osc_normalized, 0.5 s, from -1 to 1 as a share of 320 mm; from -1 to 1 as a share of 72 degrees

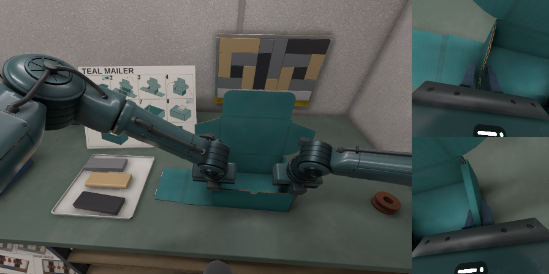R 491 -210 895, 36 -1 -93, -4 -100 0, 9. L 499 0 897, 43 -2 -90, -4 -100 0, 24. Base. Camera 113 5 1384, 78 4 -63, 5 -100 0

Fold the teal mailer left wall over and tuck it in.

[0.000, 0.000, 0.000, 0.000, 0.000, 0.000, 1.00, 0.000, 0.041, 0.245, 0.002, 0.012, 0.000, 0.57, 0.000, 0.000, 0.000]
